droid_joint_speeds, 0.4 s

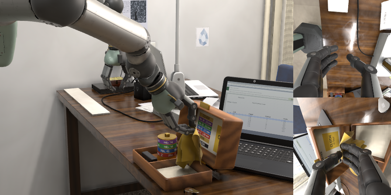R joints 103 72 -124 120 -36 -29 -62, 571 -333 155, 61 7 -79, -78 -10 -62, 0, tips 0 -8 144, 23 7 146, 0 9 147, -23 7 146. L joints 106 43 -118 108 -70 6 -21, 501 238 149, 0 1 -100, 100 10 0, 22, tips 0 21 145, 23 -19 147, 0 -19 146, -23 -19 146. Torso joints 726. Base. Camera 113 -1430 529, 28 93 -24, 96 -29 0

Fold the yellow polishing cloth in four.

[0.00, 0.00, 0.00, 0.00, 0.01, 0.00, 0.00, 1.00, 0.000, 0.000, 0.000, 0.000, 0.000, 0.000, 0.000, 0.000, 0.000, 0.000, 0.000, 0.000, 0.00, 0.00, 0.00, 0.00, 0.00, 0.00, 0.00, 0.82, 0.000, 0.000, 0.000, 0.000, 0.000, 0.000, 0.000, 0.000, 0.000, 0.000, 0.000, 0.000, 0.000, 0.000, 0.000, 0.000]
